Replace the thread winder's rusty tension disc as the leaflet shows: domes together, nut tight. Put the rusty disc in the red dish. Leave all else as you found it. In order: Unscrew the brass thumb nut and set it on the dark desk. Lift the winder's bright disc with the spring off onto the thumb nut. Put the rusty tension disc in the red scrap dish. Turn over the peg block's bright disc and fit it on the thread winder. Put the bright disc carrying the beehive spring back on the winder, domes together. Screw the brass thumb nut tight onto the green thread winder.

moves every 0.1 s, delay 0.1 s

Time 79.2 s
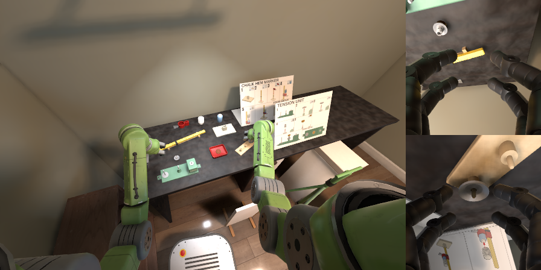C551 R575684398510588547402500521044t518470647i518530646m482530646r482470646e552631293 L436649348496592540400500492036t518526647i518474647m482474647r482526646e443632257 E492550

R499499499t500506500i500494500m500494500r500505500 Lm500497500
Rt500503499i500495499m500495499r500505499 L500499499
Rt500502500i500498500m500499500r500502500
R499499499i500499500m500496500r500504500
Rt500499500i500501500
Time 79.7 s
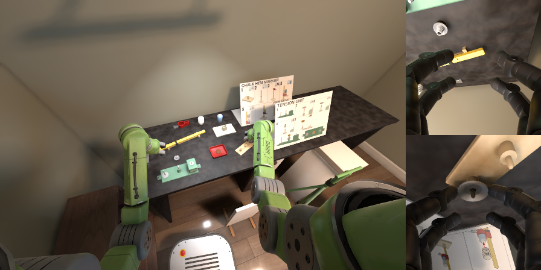C551 R575684398510588547402500521032t518477646i518524646m482523646r482477646e552631293 L437649348496592540400500492044t518530647i518470647m482470647r482530646e443632257 E492550

Rm500496500r500504500
Rt500503499i500495499m500498499r500503499
R500496499t500505499m500498499
R500491499
R500485499
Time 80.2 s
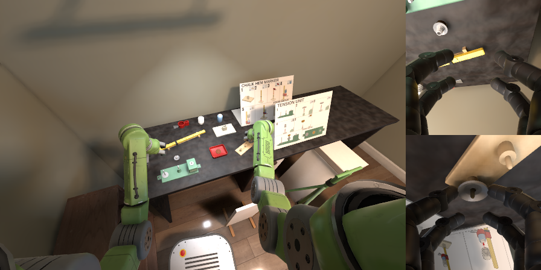C551 R574683398510588547402500521030t518477646i518523646m482519645r482482645e552630293 L437649348496592540400500492044t518530647i518470647m482470647r482530646e443632257 E492550

R499481498501500500500
R495481497505501502500t500502500i500495499
R487484494510502505500
R470485489511507516500
R452484484509511527500
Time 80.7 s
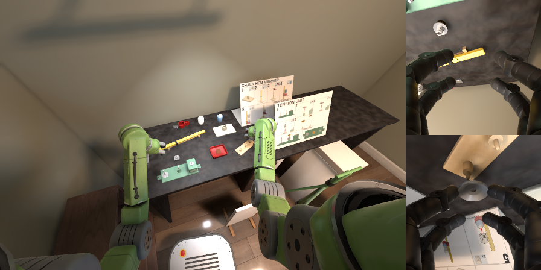C551 R571675396507584554403493523030t518477647i518523646m482518645r482482645e550633286 L437649348496592540400500492044t518530647i518470647m482470647r482530646e443632257 E492550

R441483481506512535500
R438483479503511537500 L500499499
R438482479500509538500 L502500500500502497500
R438481479496508539500 L507500502501506492500
R438480478493506539500 L516500505502514482500
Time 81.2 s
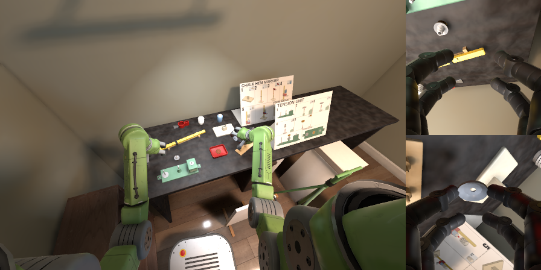C551 R540666387470573561431439539030t518477647i518523646m482518645r482482645e547636273 L437649349500592540400503494044t518530647i518470647m482470647r482530646e443631258 E492550

R439479477490504538500 L524499508504520472500
R439479476486502538500e496502492 L528495509507523463500
R440478477483501537500e497502496 L529492509509522458500
R441478476480499536500 L527489510510518455500
R441477476478496535500 L524487511509514453500
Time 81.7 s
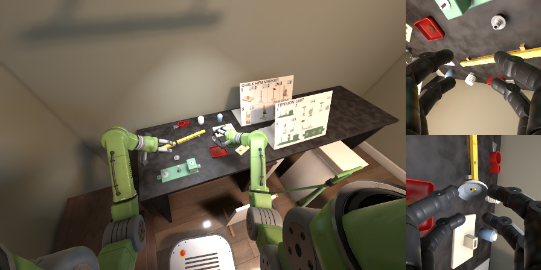C551 R512656377436556552477421557030t518477647i518523646m482518645r482482645e545637269 L450647353554575539416547525044t518530647i518470647m482470647r482530646e437631261 E492550

R443477475475494533500 L520485511509509452500
R447477476474493531500 L516485510508505454500
R458482480477492524500 L511488508505500463500
R472487486483493516500 L506492505503498475500
R486492493491496508500 L503496502502498487500
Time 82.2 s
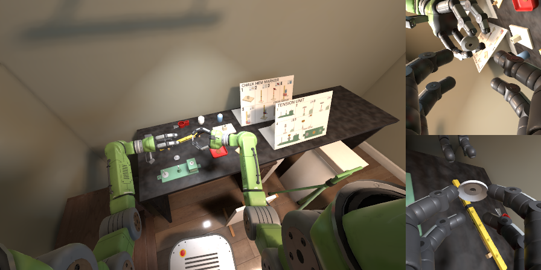C551 R483644363408530525507451587030t518477647i518523646m482518645r482482645e543635271 L462638358593506535478587544044t518530647i518470647m482470647r482530646e433634265 E492550

R495497496497498503500 L502498500501499495500
hold
R501500499
hold
hold
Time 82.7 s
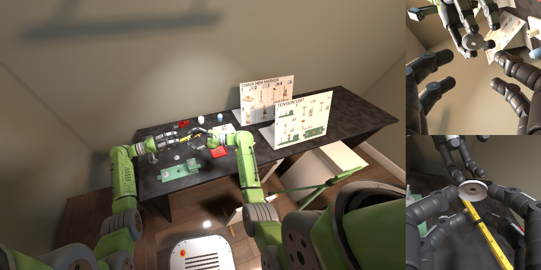C551 R480643362406527521507455589030t518477647i518523646m482518645r482482645e542635272 L462637359593498536484588545044t518530647i518470647m482470647r482530646e433634265 E492550

hold
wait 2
L506499501500500499500
R501500500 L513499504500501499500
L519500506500501499500
L521499507500501499500
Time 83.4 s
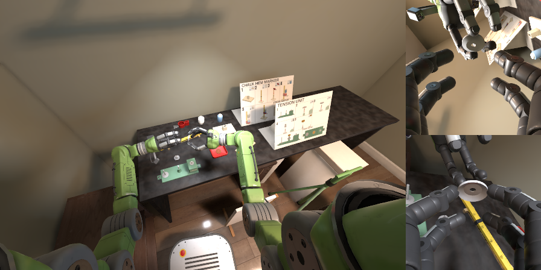C551 R480643362406527521507455589030t518477647i518523646m482518645r482482645e542635272 L464637360593498536485588545044t518530647i518470647m482470647r482530646e433634265 E492550

R500499499t500504499i500497499 L520499506500501499500
L517499505
L513500503
L509499502
L506499500
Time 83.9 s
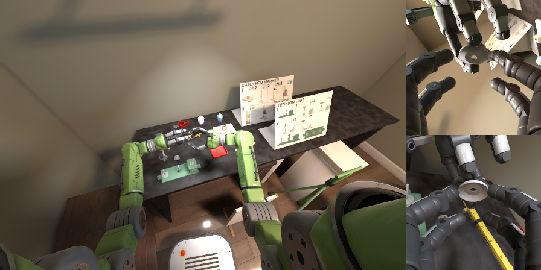C551 R480643362406527521507455589030t518478647i518524646m482518645r482482645e542635272 L474637364594497534487588545044t518530647i518470647m482470647r482530646e436634268 E492550

hold
hold
hold
Lt500494500i500506500m500506500r500495500
Lt500488500i500512500m500511500r500489500
L500500500t500497500i500502500m500502500r500498500
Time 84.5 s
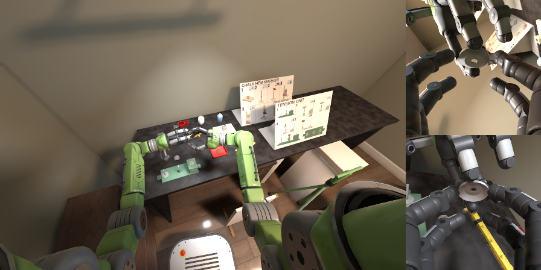C551 R480643362406527521507455589030t518478647i518524646m482518645r482482645e542635272 L475637364594497535486588545033t518524647i518475647m482475647r482526647e436634268 E492550

Lt500497499i500505498m500505499r500495499
Li500504498
Lt500495499i500507499m500506499r500494499
hold
hold
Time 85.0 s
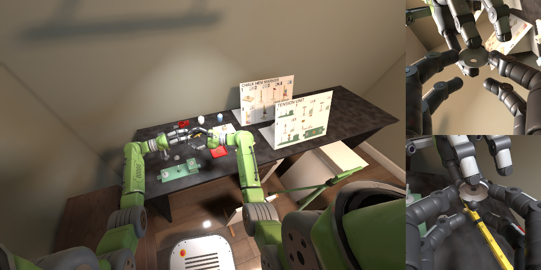C551 R480643362406527521507455589030t518478647i518524646m482518645r482482645e542635272 L475637364594497535487588545029t518522647i518477647m482481646r482519646e436634268 E492550

Lt500497499m500501500r500499500
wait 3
Rt500501500i500498500
Rt500499500i500499500
Ri500501500m500501500r500499500
Rt500498500i500502500m500502500r500498500
Rt500498500i500503500m500503500r500497500
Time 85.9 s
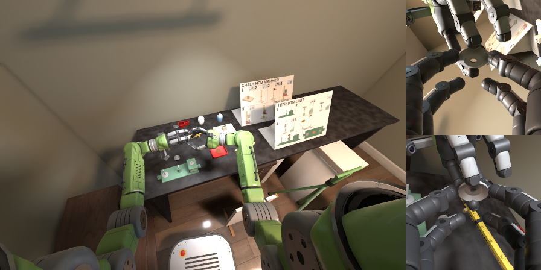C551 R480643362406527521507455589033t518476647i518525647m482519645r482481645e542634272 L475637364594497535486588545029t518523646i518477647m482482646r482518645e436634268 E492550

Rt500497500i500503500m500504500r500496500
Rt500497500m500506501r500494501
Ri500501500m500506501r500494501
hold
hold
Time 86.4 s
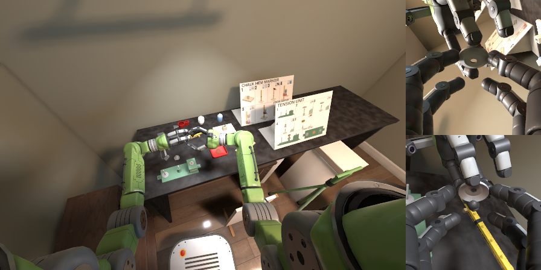C551 R480643362406527521507455589039t518473647i518528647m482526646r482474646e542635272 L475637364594497535486588545029t518523647i518477647m482482646r482518645e436634268 E492550

hold
Rr500499500
R503500499m500501500
R509501499
R518502499
R527504498
R529504498501503499500 L497498499
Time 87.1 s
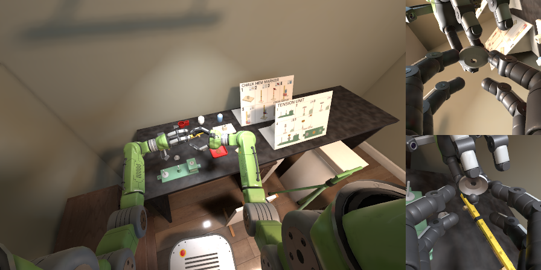C551 R485644362406527521507455589039t518473647i518528647m482527646r482473646e544635272 L475637364594497535486588545029t518523647i518477647m482482646r482518645e436634268 E492550

R524503497503508497500 L492498499
R523503497510507488500 L489498498501500502500
R528505496521500476500 L490500494504499506500
R536506497527493466500 L496504489510501516500
R543507497528489460500 L503511483516506528500
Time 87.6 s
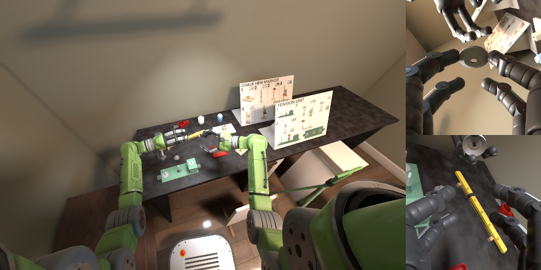C551 R500647362415541533499437578039t518472647i518528647m482527646r482473646e545635266 L471638363594501535481585548029t518523647i518477647m482482646r482518645e435634266 E492550

R548506497526487457500 L507515479519511537500
R552505498524485455500 L505520477519513542500
R556503498520484454500 L501524477518515543500
R559501497515483453500 L497528478516517544500
R562498497509483452500 L493531480512518544500
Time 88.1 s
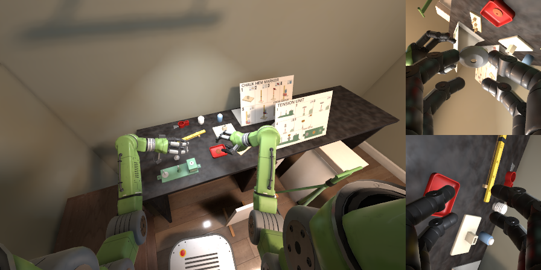C551 R527651361452577542433437539039t518472647i518528647m482527646r482473646e546634266 L472649352581553525450540577029t518523647i518477647m482482646r482518645e439634263 E492550

R565495496505482451500 L489534481509519544500
R558494494501485457500 L488530484505517538500
R543494492498489468500 L490523488502512528500
R525495493497493481500 L494512493500507517500
R510497496498497491500 L497505496
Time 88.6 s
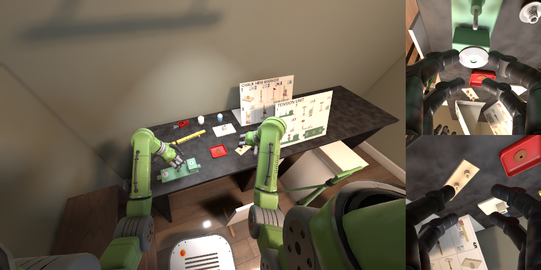C551 R554649359499591541401492515039t518472647i518528647m482528646r482473646e546634269 L466664345543589517460502592029t518523647i518477647m482482646r482518645e443634261 E492550

R502499498
hold
hold
hold
hold
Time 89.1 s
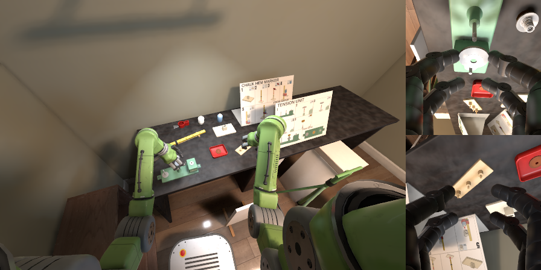C551 R557649358505592539401500512039t518472647i518528647m482528646r482473646e546633270 L465665344537591515463500593029t518523647i518477647m482482646r482518645e444634262 E492550

R499499499 L501500499
L501500499
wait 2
L498507499
L497515498
L497516498
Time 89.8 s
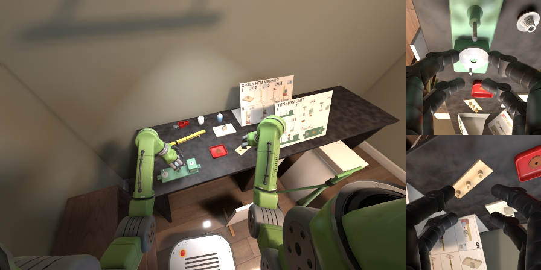C551 R557649358505592539401500512039t518472647i518528647m482528646r482473646e546633270 L465668344538591515463500593029t518523647i518477647m482482646r482518645e444635261 E492550

L498511499
L499508499
L499507499
L500504499
hold
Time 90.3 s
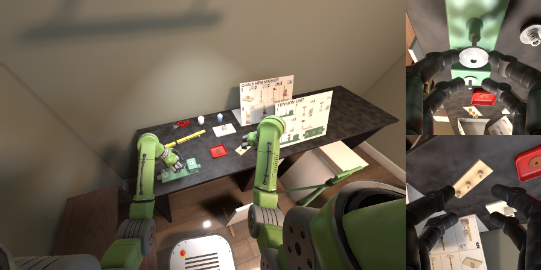C551 R557649358505592539401500512039t518472647i518528647m482528646r482473646e546633270 L465673344538591515463500593029t518523647i518477647m482482646r482518645e444636260 E492550

hold
hold
L499502498
L499505498
L499509499
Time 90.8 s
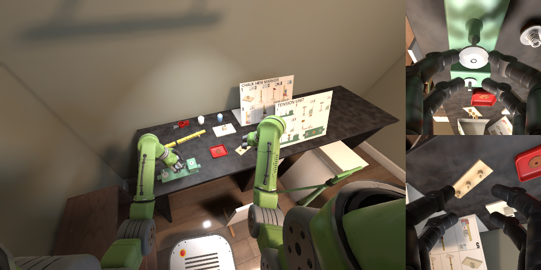C551 R557649358505592539401500512039t518472647i518528647m482528646r482473646e546633270 L464674344537591515463500593029t518523647i518477647m482482646r482518645e444637259 E492550

L499511499
L500511499
L500511499
L500510499
L500509499
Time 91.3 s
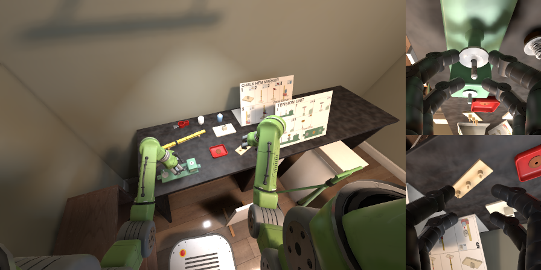C551 R557649358505592539401500512039t518472647i518528647m482528646r482473646e546633270 L464680344538591515463500593029t518523647i518477647m482482646r482518645e444638258 E492550

L499505499
hold
hold
hold
hold
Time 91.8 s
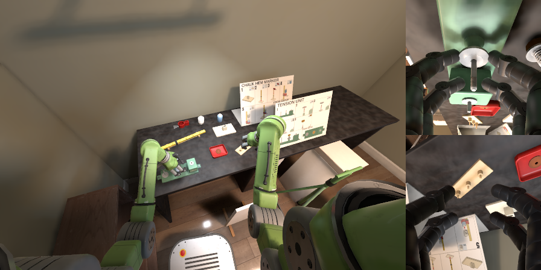C551 R557649358505592539401500512039t518472647i518528647m482528646r482473646e546633270 L464682344538591515463500593029t518523647i518477647m482482646r482518645e444639258 E492550

Lt500498500i500504499
Lt500499500i500501500
Lt500501500i500499500m500499500r500501500
Li500498500m500498500r500502500
Lt500502500i500498500m500497500r500503500
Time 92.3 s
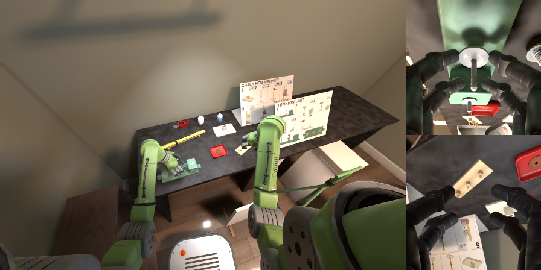C551 R557649358505592539401500512039t518472647i518528647m482528646r482473646e546633270 L464682344537591515463500593031t518524647i518476647m482482646r482519645e444639258 E492550

Lt500503500i500498500m500497500r500503500
Lt500506500i500494500m500492501r500507501
Lt500504500m500491501r500508501
hold
Li500499499m500496500r500504500
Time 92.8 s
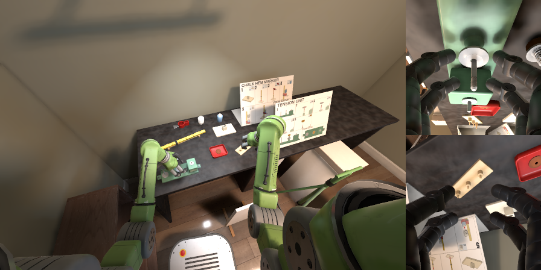C551 R557649358505592539401500512039t518472647i518528647m482528646r482473646e546633270 L464682344537591515463500593043t518530647i518471647m482473646r482527646e444639258 E492550

hold
hold
L500499499m500499500
L500495499
L499489499
L498478498
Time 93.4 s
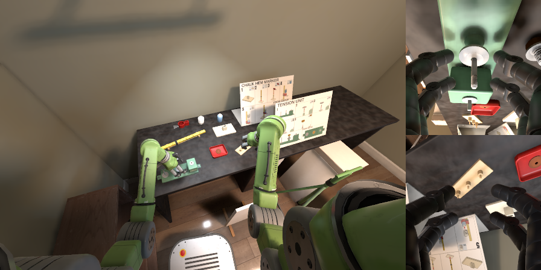C551 R557649358505592539401500512039t518472647i518528647m482528646r482473646e546633270 L464680344538591515463500593043t518530647i518470646m482470646r482529646e444638258 E492550

L497469498
L495462502
L494462506500497500500
L494476512500482500500
L494495517500466500500
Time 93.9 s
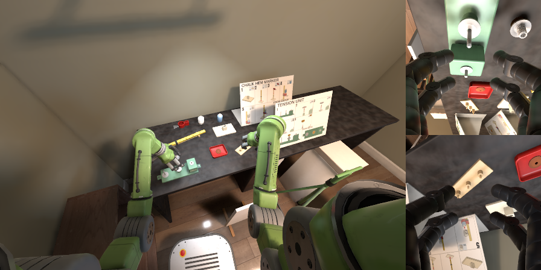C551 R557649359505592539401500512039t518472647i518528647m482528646r482473646e546633270 L462664345537591517459499591043t518530647i518470646m482470646r482529646e443634262 E492550

L493511523501455499500
L491519527502452499500
L491523527503453499500
L491522526503456500500
L493518520502466500500
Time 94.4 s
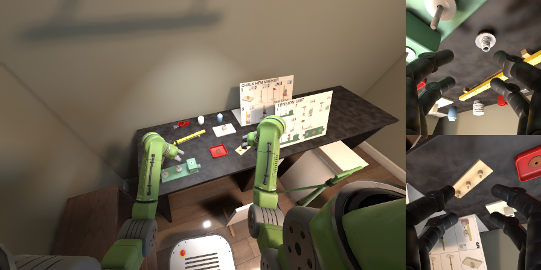C551 R557649359505592539401500512039t518472647i518528647m482528646r482473646e546633270 L457673360512591541404500529043t518530647i518470646m482470646r482530646e446637260 E492550

L496512513502476500500
L498506506502487500500
hold
hold
hold
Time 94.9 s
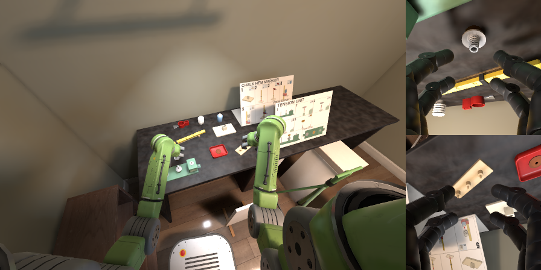C551 R557649358505592539401500512039t518472647i518528647m482528646r482473646e546633270 L455676364503590544400499507043t518530647i518470646m482470646r482530646e447637261 E492550

L500507502
L500515504
L500519505
L500519504
L500516503500500500500
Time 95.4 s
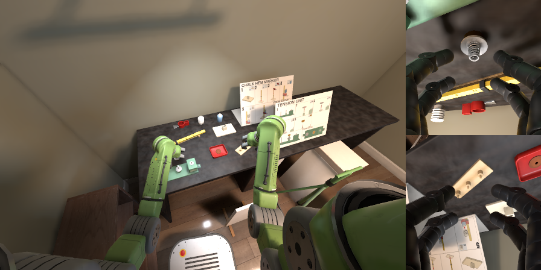C551 R557649358505592539401500512039t518472647i518528647m482528646r482473646e546633270 L456683366503590544400500507043t518530647i518470646m482470646r482530646e447637262 E492550

L499512501
L500506499
hold
L500499499
hold
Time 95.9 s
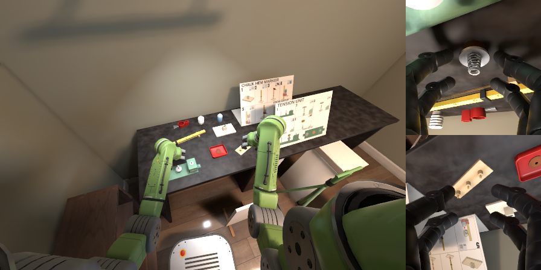C551 R557649358505592539401500512039t518472647i518528647m482528646r482473646e546633270 L456687366503590544400499507043t518530647i518470646m482470646r482530646e447638262 E492550

hold
hold
hold
L499499499
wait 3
Lt500494499i500505500m500505500r500495500
L500500499t500488499i500511500m500511500r500489500
Lt500497500i500502500m500502500r500498500
Lt500498499i500504499m500504499r500496499
Lt500499499
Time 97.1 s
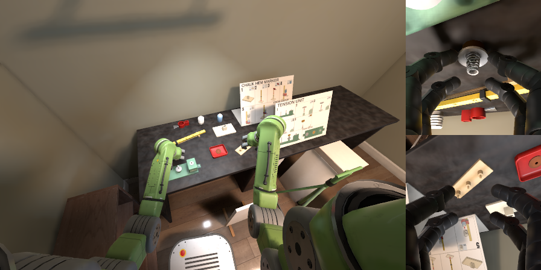C551 R557649358505592539401500512039t518472647i518528647m482528646r482473646e546633270 L455687366503590544400499507032t518523646i518475646m482476646r482524646e447638262 E492550

Lt500496499i500505499m500505499r500496499
hold
Lt500497500
Lm500501500
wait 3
L499497499
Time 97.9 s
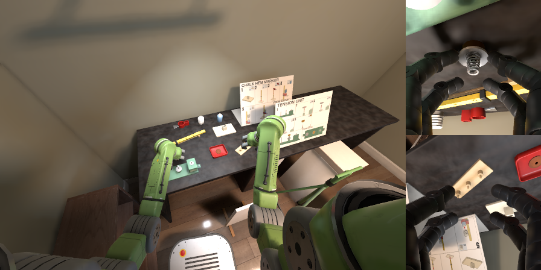C551 R557649358505592539401500512039t518472647i518528647m482528646r482473646e546633270 L455687366503590544400499507030t518522646i518476646m482481645r482520645e447638262 E492550

L499492499
L499485499
L500480499
Re500499501 L501477498500502500500e500500504
L502477495500505500500
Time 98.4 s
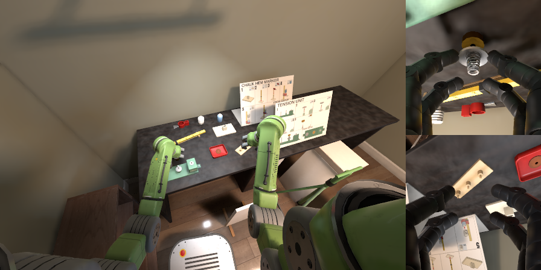C551 R557649358505592539401500512039t518472647i518528647m482528646r482473646e546633270 L455680366503590544400499507030t518522647i518476646m482481645r482520645e447637263 E492550

L504480489500514500500
L507484481499528500500
L510486474499539500500
L511485470500545499500
L512486468500546499500
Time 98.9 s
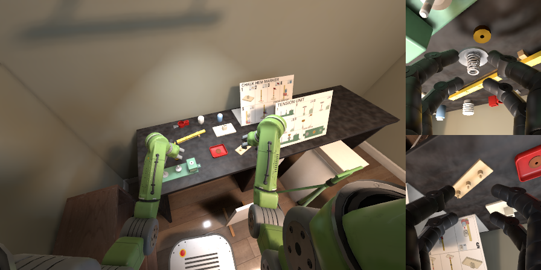C551 R557648358505592539401500512039t518472647i518528647m482528646r482473646e546633270 L459671358520590538412499548030t518522647i518476646m482481645r482520645e445637259 E492550

L511485469499545499500
L509488474499539500500
L507491481499529500500
L504495488499518500500
hold
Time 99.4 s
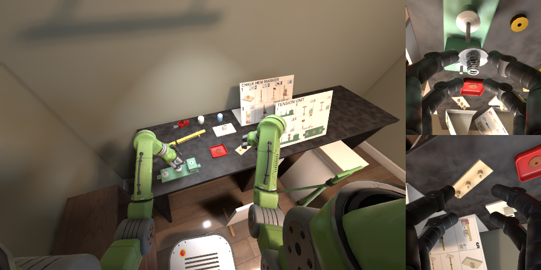C551 R557648359505592539401500512039t518472647i518528647m482528646r482473646e546633270 L464665345539590520456499590030t518522647i518476646m482481645r482520645e444635260 E492550

L501499497
hold
hold
hold
L498506499
L496511499
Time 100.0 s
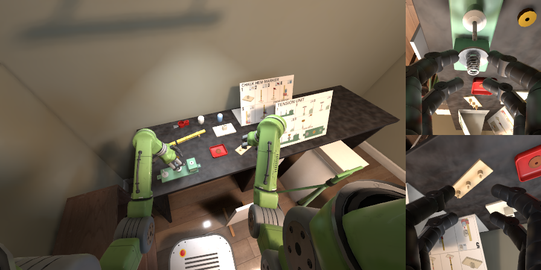C551 R557648358505592539401500512039t518472647i518528647m482528646r482473646e546633270 L465665344540590516463500593030t518522647i518476646m482481645r482520645e444634261 E492550

L497511499
L498508499
L499506499
L500506499
hold
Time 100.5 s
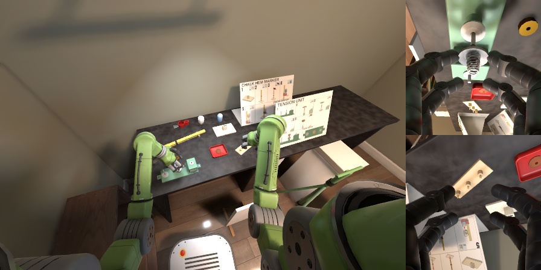C551 R557648358505592539401500512039t518472647i518528647m482528646r482473646e546633270 L464670344540590516463500593030t518522647i518476646m482481645r482520645e444636260 E492550

L500501499
hold
hold
L500505499
L500510499
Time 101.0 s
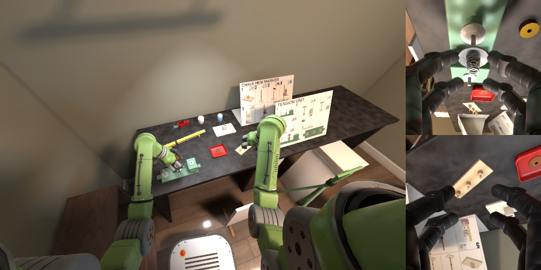C551 R557648358505592539401500512039t518472647i518528647m482528646r482473646e546633270 L464671344540590516463500593030t518522647i518476646m482481645r482520645e444636260 E492550

L500513499
L500513499
L499513499
L499511498
L500506499
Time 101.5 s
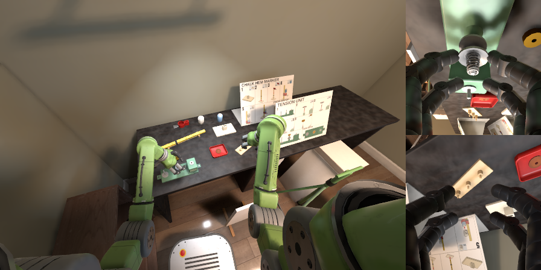C551 R557648358505592539401500512039t518472647i518528647m482528646r482473646e546633270 L464678344540590516463500593030t518522647i518476646m482481645r482520645e444638258 E492550

hold
hold
hold
Lt500498500i500502500
Lt500499500i500501500
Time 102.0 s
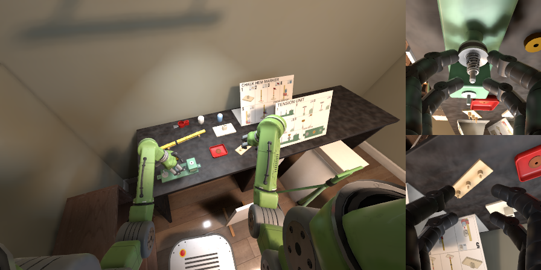C551 R557648358505592539401500512039t518472647i518528647m482528646r482473646e546633270 L464679344540590516463500593030t518522647i518476646m482481645r482520645e444638258 E492550

Lt500501500i500499500m500499500r500501500
Lt500502500i500498500m500498500r500502500
Lt500503500i500498500m500497500r500503500
Lt500503500i500497500m500496500r500504500
Lt500505500i500495500m500492501r500507501
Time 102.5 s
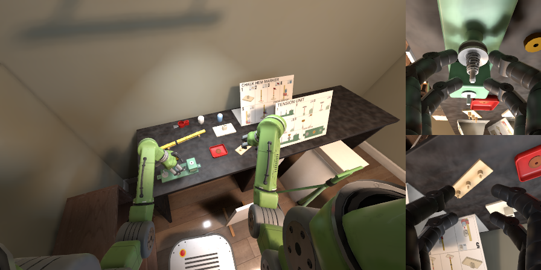C551 R557648358505592539401500512039t518472647i518528647m482528646r482473646e546633270 L464679344540590516463500593035t518525647i518474647m482479645r482522645e444638258 E492550

Li500497500
Li500498500m500495501r500505501
hold
Lt500501500m500498500
Lr500501500
L499497499
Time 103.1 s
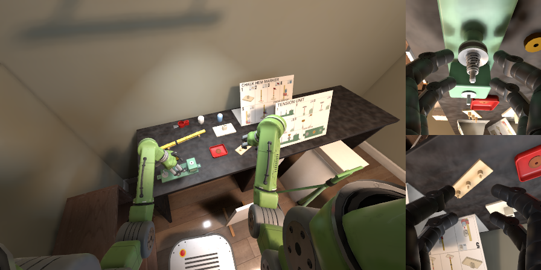C551 R557648358505592539401500512039t518472647i518528647m482528646r482473646e546633270 L464679344540590516463500593043t518530647i518470647m482470647r482529646e444638258 E492550

L499492499
L498484498
L497475498
L496471502499497500500
L494474509496490500500
